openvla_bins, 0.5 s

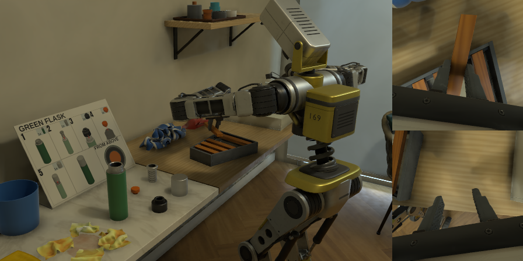R 350 -100 1950, -41 81 42, 29 -32 90, 50. L 78 -15 1868, -14 72 68, 95 -11 31, 25. Base. Camera 1491, 0 -94 -34

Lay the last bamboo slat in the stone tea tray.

128 128 128 128 128 128 116 164 139 103 130 61 105 0 128 128 128
